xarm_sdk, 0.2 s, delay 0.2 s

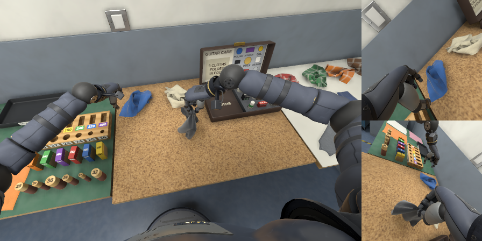R 511 -114 186, 0 0 -100, 49 87 0, 0, tips 14 41 123, 17 54 124, 7 45 63, -10 43 56, -22 41 51. L 653 203 143, 13 -3 -99, -97 22 -13, 32, tips 15 -14 124, 15 -79 125, 6 -44 74, -10 -40 66, -21 -39 60. Base. Head -8 55. Camera 122 -9 692, 57 -8 -82, -14 -99 0
right.set_servo_cartesian([510.9, -114.5, 186.2, 180.0, 0.0, 151.0])
right.set_gripper_position(0)
right.move_thumb(13.8, 40.6, 122.8)
right.move_index(16.7, 54.5, 124.3)
right.move_middle(6.7, 44.7, 63.1)
right.move_ring(-9.9, 42.9, 56.1)
right.move_little(-21.7, 41.4, 51.4)
left.set_servo_cartesian([653.1, 202.7, 142.6, -172.3, 0.0, -102.9])
left.set_gripper_position(284)
left.move_thumb(14.9, -14.3, 124.1)
left.move_index(15.1, -78.9, 125.2)
left.move_middle(6.3, -43.8, 74.2)
left.move_ring(-9.7, -40.3, 66.1)
left.move_little(-21.0, -38.6, 59.8)
base.move(0.0, 0.0, 0.0)
head.move(-8.0, 54.9)

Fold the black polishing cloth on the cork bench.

right.set_servo_cartesian([489.8, -182.3, 179.1, 180.0, 0.1, 167.0])
right.move_thumb(19.0, 69.7, 108.1)
right.move_index(22.1, 26.7, 109.0)
right.move_middle(6.6, 44.8, 63.1)
right.move_ring(-10.3, 42.5, 56.1)
right.move_little(-21.0, 40.6, 52.0)
left.set_servo_cartesian([652.6, 202.2, 143.0, -172.3, 0.1, -102.9])
left.set_gripper_position(285)
left.move_thumb(15.0, -14.1, 124.1)
left.move_index(15.2, -78.5, 125.3)
left.move_middle(6.4, -43.3, 73.7)
left.move_ring(-9.8, -40.4, 66.1)
left.move_little(-20.8, -38.6, 59.8)
head.move(-8.2, 54.9)
